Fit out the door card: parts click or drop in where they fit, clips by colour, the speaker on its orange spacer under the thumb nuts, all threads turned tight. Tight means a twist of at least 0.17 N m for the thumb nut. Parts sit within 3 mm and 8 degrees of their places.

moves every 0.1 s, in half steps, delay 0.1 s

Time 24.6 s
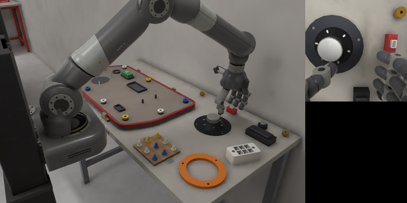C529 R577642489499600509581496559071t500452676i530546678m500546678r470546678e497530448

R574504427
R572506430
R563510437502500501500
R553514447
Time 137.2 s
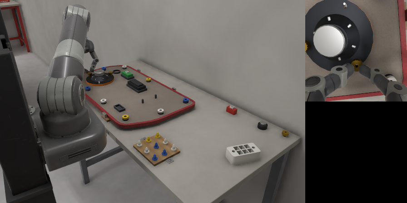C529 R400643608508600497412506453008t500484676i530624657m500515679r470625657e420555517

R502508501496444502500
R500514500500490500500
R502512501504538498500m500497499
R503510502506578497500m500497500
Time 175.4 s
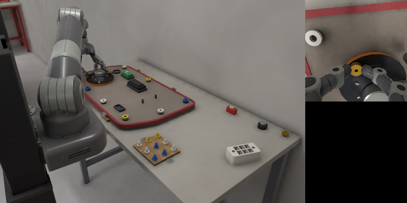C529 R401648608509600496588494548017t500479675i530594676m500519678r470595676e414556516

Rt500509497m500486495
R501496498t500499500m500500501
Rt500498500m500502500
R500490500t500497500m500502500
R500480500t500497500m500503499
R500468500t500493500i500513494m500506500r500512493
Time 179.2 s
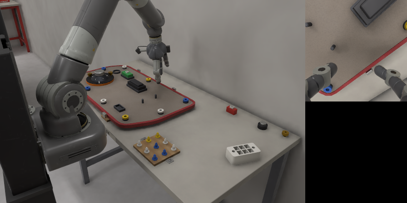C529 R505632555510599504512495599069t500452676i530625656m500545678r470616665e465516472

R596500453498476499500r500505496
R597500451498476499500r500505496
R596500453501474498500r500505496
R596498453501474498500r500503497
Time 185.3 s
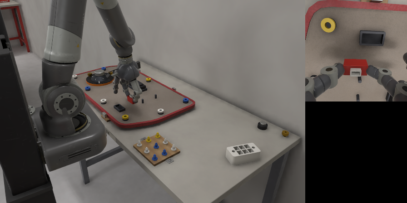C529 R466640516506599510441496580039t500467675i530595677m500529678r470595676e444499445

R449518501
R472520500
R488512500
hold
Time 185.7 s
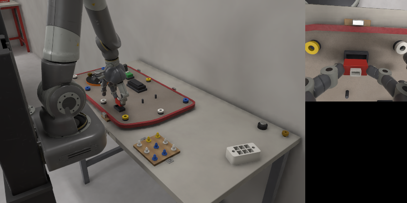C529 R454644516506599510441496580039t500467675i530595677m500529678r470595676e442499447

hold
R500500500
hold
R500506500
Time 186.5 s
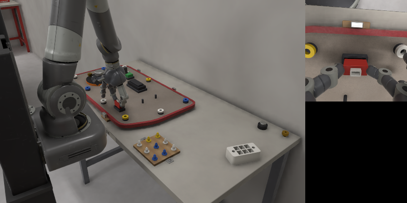C529 R454646517504599510440494580039t500467675i530595677m500529678r470595676e444500449

R500514500
R500514500
R498514499
R500518500
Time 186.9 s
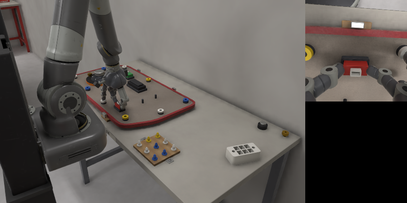C529 R454649517504599510440494580039t500467675i530595677m500529678r470595676e446501451

R500522500
hold
R500518500
R500506500
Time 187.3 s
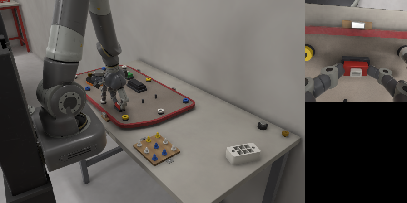C529 R454650516505599510440495580038t500467675i530595677m500529677r470595676e446501452

R500494500
R500492500
hold
hold
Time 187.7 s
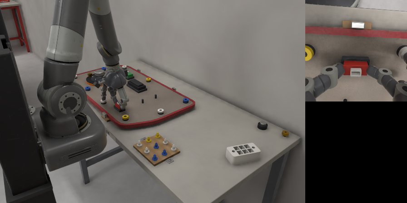C529 R454649516504599510440495580039t500467675i530595677m500529678r470595676e446501451

R500496500t500524492m500463484
Rt500508498m500486496
Rt500499500m500501500
R500494500t500498500m500502500
R503482499t500497500m500503500
R511470497t500497500m500503500
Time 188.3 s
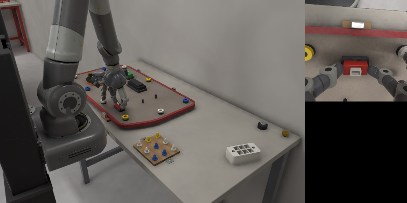C529 R454649517504599510440494580043t500465675i530595677m500531678r470595676e446501451

R533472491t500490500i500515492m500511500r500514492
R560480488498500499500t500492501i500517491r500520489
R583488483i500517490r500522486
R597494479501500498500i500514490r500516488
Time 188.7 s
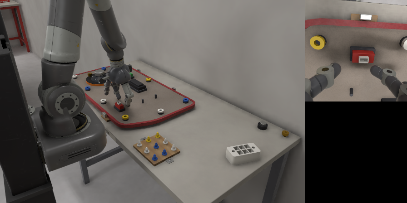C529 R461643515505599510440495580058t500458675i530606671m500539678r470606670e444499445

R601498477t500499500i500511492r500510492
R602500478501502498500i500510491r500507495
R602502478499502497500r500504497
R602502478i500504496
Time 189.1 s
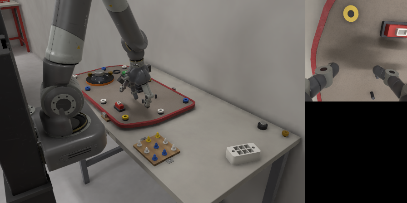C529 R484642510505599511440494580063t500456676i530621660m500542678r470623658e451500443

R602502478500500496500
R602502478i500505496r500502498
R602502478i500505496
R604502479502500497500i500505496
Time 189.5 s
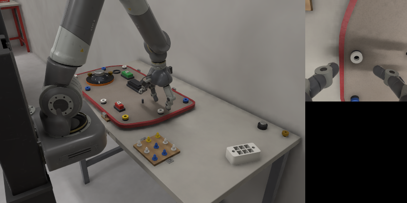C529 R507643505507599511440495580063t500456676i530621661m500542678r470622659e462504441

R602502478i500502498r500503497
R602500478
R602502478500502496500
R602502478
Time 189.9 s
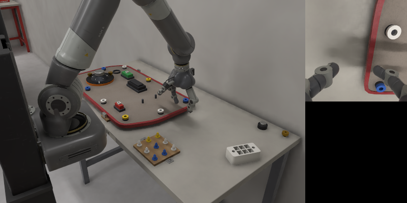C529 R530643500507599512440495580063t500456676i530624657m500542678r470622659e474509438

R601502479
R602502478
R602502478502500497500
R601502479
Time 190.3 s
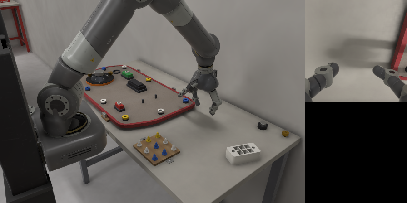C529 R553644495509599512440496580063t500456676i530625657m500542678r470622659e485517436

R601502479
R601502479500502496500
R602502478
R602502478
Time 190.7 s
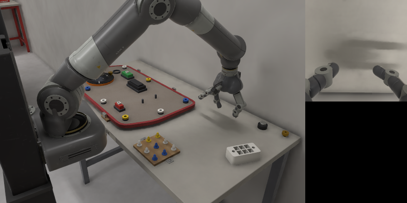C529 R576644490510599512440496580063t500456676i530625657m500542678r470622659e497527435

R601506479
R599510480500500496500
R586512482
R571514485
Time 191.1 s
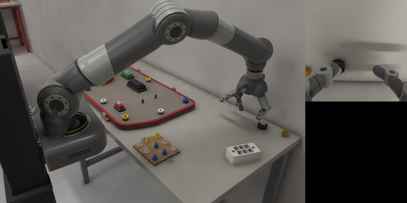C529 R599645485511599512440497580063t500456676i530625657m500542678r470622659e508543436

R550520489502500497500
R531522494
R514512496
hold
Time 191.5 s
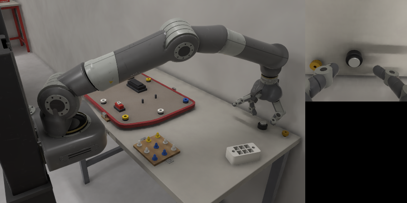C529 R611649483512598513440496580063t500456676i530625657m500542678r470622659e514555438

hold
hold
hold
hold
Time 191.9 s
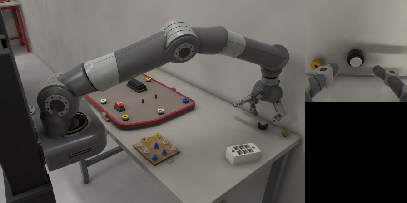C529 R611650482513598513440497580063t500456676i530625657m500542678r470622659e514555438

R499500502
hold
R501502503
hold
R500500500
hold
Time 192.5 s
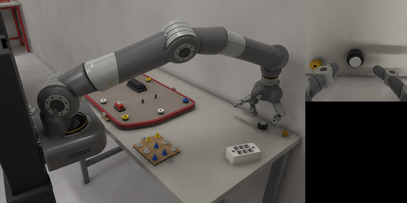C529 R611650483513598513440497580063t500456676i530625657m500542678r470622659e514556438

R498504499t500505500m500495500r500502498
R498516499
R500524500t500505500m500495500
R500524500t500505500m500495500r500503497
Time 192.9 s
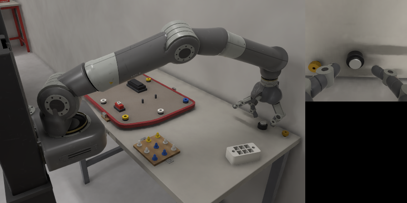C529 R611652483513598513440497580056t500459676i530625657m500539678r470621660e514556438

R500520500t500505500m500495500
R500516500t500505500m500495500
R500512500t500506500m500495500
R500508500t500506500m500495500
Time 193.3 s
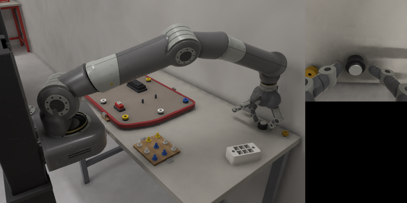C529 R611657483513598513440497580046t500464676i530625657m500533678r470621661e515558438

R500504500t500506500m500495500
Rt500506500m500495500
Rt500506500m500495500
Rt500503499i500499501m500495499
Rt500507497i500495504m500487496r500501499
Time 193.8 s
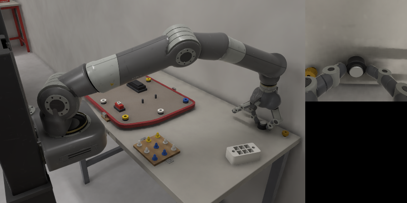C529 R611657483513598513440497580036t500470677i530625657m500529679r470621661e515559438

Rt500512496i500493506m500479493r500497503
Rt500513495i500493506m500479492r500493505
Rt500514496i500492506m500478493r500492506
R498490499i500492506r500492506
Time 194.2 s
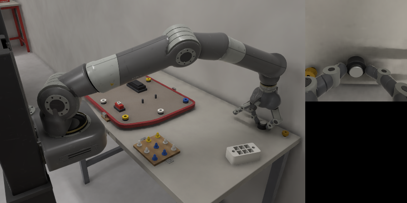C529 R611657483513598513440497580033t500471676i530618663m500527678r470615665e515559438

R498476499i500492506m500479493r500492505
R495456504i500492505r500494504
R490438510i500492505r500497502
R473428524500498500500i500493504r500496502
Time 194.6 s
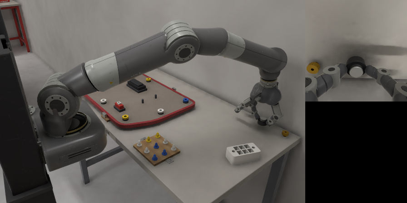C529 R610650483513598513440497580033t500471676i530608670m500527678r470607671e514556438

R449432540499496502500i500493504r500497502e471442502
R433446556499494502500
R424466565500492500500i500495502r500497501
R418484571500492500500r500499500
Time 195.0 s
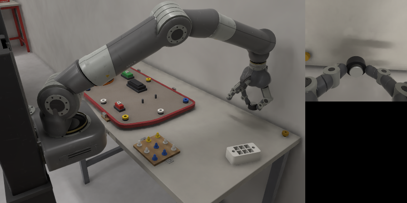C529 R599637493513598514437497578033t500471676i530600674m500527678r470604673e508543439

R418494568499494502500i500497501r500499500
R418498568499494502500i500496501r500497502
R417498570500492500500
R417498570500492500500
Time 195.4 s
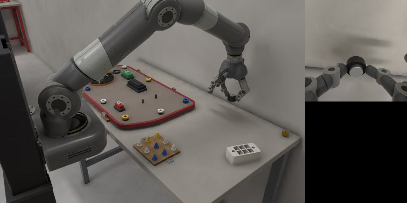C529 R580636509512598514433498574033t500471676i530595676m500527678r470601674e500532443

R418500568501492503500r500499500
R418500568501492503500
R417500570500492500500
R417500570500492500500r500498500
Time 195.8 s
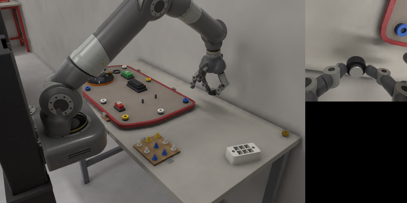C529 R562636525511598515429497570033t500471676i530594676m500527678r470599675e493527449

R417498570499494502500
R418498568499494502500r500496501
R417500570502492501500
R417500570502492501500
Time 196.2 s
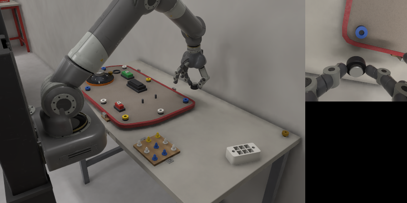C529 R543636541510598515425498566033t500471676i530594676m500527678r470595676e487523457

R418500568500492500500
R418498568500492500500
R417498570500492500500
R417500570500492500500
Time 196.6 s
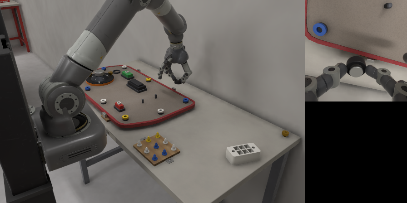C529 R524636556509598516421497562033t500471676i530594676m500527678r470594676e481523465

R418500568502494501500
R418500568502494501500
R418500568500492500500
R417500570500492500500
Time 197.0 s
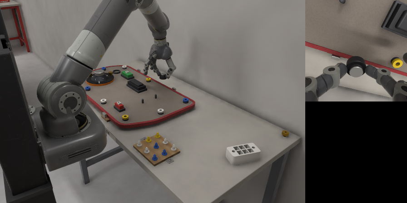C529 R505636572508598516418497558033t500471676i530594676m500527678r470594676e475524474

R417500570500492500500
R418498568502492501500
R417498570502492501500
R418498571501492498500
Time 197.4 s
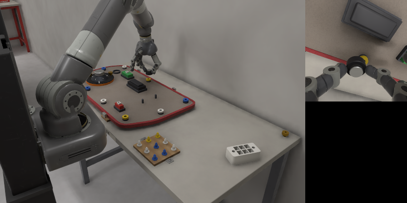C529 R487636588507598517415497553033t500471676i530594676m500527678r470594676e469528485

R417500570500494500500
R418500568502494501500
R418500568503492499500
R418500568501492498500
